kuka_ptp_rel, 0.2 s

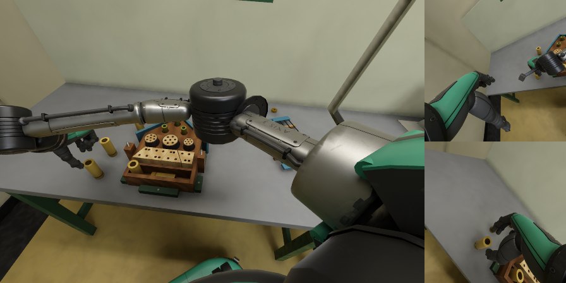R joints 85 -5 -89 72 42 -89 91, 531 133 110, 0 0 -100, 97 -24 0, 44, tips 15 17 124, 24 76 125, 7 76 125, -10 40 66, -21 39 60. L joints 107 85 -62 117 94 -91 24, 410 331 396, 0 0 -100, -99 16 0, 96, tips 15 12 123, 21 -106 124, 4 -106 125, -13 -107 122, -28 -104 102. Torso joints 272. Base. Head -28 43. Camera 114 -39 505, 58 -34 -74, -46 -88 4

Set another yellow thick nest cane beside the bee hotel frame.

R: PTP_REL {A1 -1.08, A2 -0.20, A3 -0.65, A4 -0.68, A5 -0.85, A6 0.95, A7 0.32}
R: GRIP(39.7)
R: SET_thumb({thumb_x -0.1, thumb_y 5.2, thumb_z 0.0})
R: SET_index({index_x 0.0, index_y -2.4, index_z 0.0})
R: SET_middle({middle_x -0.1, middle_y -2.0, middle_z 0.0})
R: SET_ring({ring_x 0.0, ring_y 0.0, ring_z -1.1})
R: SET_little({little_x -0.2, little_y 0.0, little_z -1.1})
